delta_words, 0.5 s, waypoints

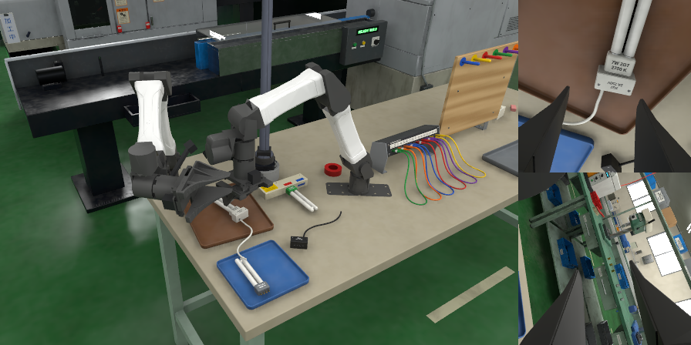R -73 536 816, 97 0 -25, -5 -98 -18, 46. L -66 701 990, 1 100 -7, 74 4 67, 64. Camera 779, 0 53 85, 100 0 0

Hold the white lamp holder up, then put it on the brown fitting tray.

R right 0 tipaway 0 L right 8 up 27 away 5 tipaway 1 tipright 2 close 1
